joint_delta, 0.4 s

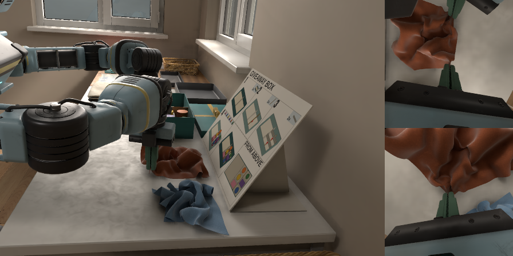R joints 123 14 -86 78 88 -89 -11, 580 -27 35, 0 7 -100, 97 -25 -1, 2. L joints 126 32 -82 92 96 -87 -29, 563 109 81, 0 -21 -98, -100 -1 0, 2. Torso joints 265. Base. Camera 552 -815 444, 15 92 -35, 99 -14 7

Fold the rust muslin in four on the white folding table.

R525567532582546497440501 L509515512520514493508501 B500500500
